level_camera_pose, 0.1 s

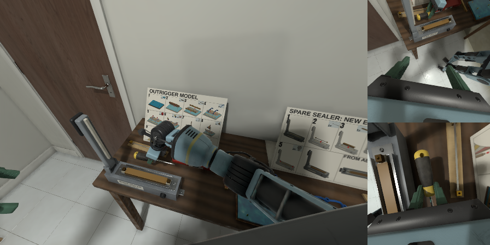R -153 584 413, -36 93 9, 22 0 97, 26. L -408 345 157, 43 84 33, 64 -2 -77, 93. Base. Head -10 41. Camera 642, 0 66 76, 100 0 0
R462646353464593509522500597026 L398586289543584533564498423093 B500500500 E500500

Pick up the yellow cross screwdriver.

R463635352462592508521500598000 L408580297554578532555496417082
